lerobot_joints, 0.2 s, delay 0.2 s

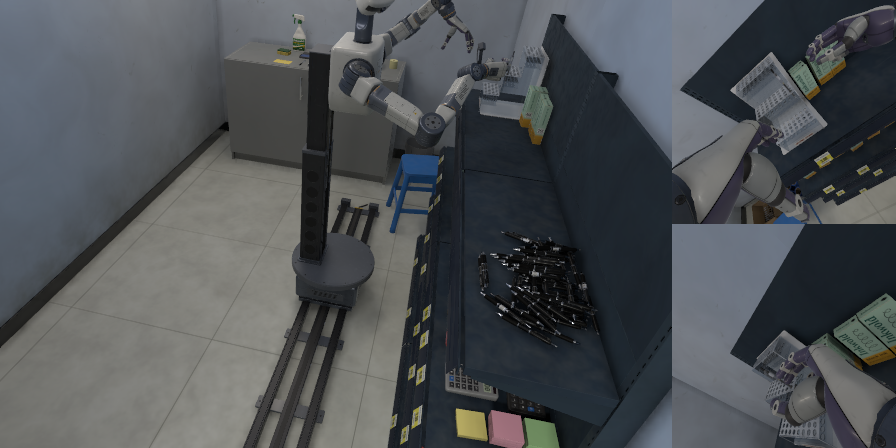R joints 69 20 -58 101 -144 34 -55, 600 132 1362, 3 100 1, 100 -3 -3, 28, tips 14 25 125, 24 68 125, 6 68 125, -10 40 66, -21 39 59. L joints 110 72 -65 122 90 -100 49, 430 301 1349, 0 0 -100, -100 0 0, 96, tips 15 12 123, 21 -106 124, 4 -106 125, -13 -107 122, -28 -104 102. Torso joints 815. Base. Camera 365 -1946 1890, -15 80 -58, 97 23 6
{"right_j1.pos": 69.3, "right_j2.pos": 20.0, "right_j3.pos": -57.8, "right_j4.pos": 100.7, "right_j5.pos": -144.3, "right_j6.pos": 33.6, "right_j7.pos": -55.1, "right_grip.pos": 30, "right_thumb_x.pos": 14.5, "right_thumb_y.pos": 25.0, "right_thumb_z.pos": 124.6, "right_index_x.pos": 23.6, "right_index_y.pos": 68.4, "right_index_z.pos": 125.2, "right_middle_x.pos": 6.2, "right_middle_y.pos": 68.2, "right_middle_z.pos": 125.3, "right_ring_x.pos": -9.6, "right_ring_y.pos": 40.4, "right_ring_z.pos": 66.1, "right_little_x.pos": -21.2, "right_little_y.pos": 39.1, "right_little_z.pos": 59.2, "left_j1.pos": 110.2, "left_j2.pos": 71.7, "left_j3.pos": -65.2, "left_j4.pos": 122.1, "left_j5.pos": 90.2, "left_j6.pos": -100.2, "left_j7.pos": 49.4, "left_grip.pos": 100, "left_thumb_x.pos": 15.0, "left_thumb_y.pos": 12.0, "left_thumb_z.pos": 123.1, "left_index_x.pos": 21.1, "left_index_y.pos": -105.6, "left_index_z.pos": 124.2, "left_middle_x.pos": 4.0, "left_middle_y.pos": -106.2, "left_middle_z.pos": 125.3, "left_ring_x.pos": -12.5, "left_ring_y.pos": -106.9, "left_ring_z.pos": 121.5, "left_little_x.pos": -28.1, "left_little_y.pos": -104.4, "left_little_z.pos": 102.2, "t1.pos": 814.8, "forward.pos": 0.0, "left.pos": 0.0, "turn_left.pos": 0.0}

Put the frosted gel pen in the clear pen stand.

{"done": true}
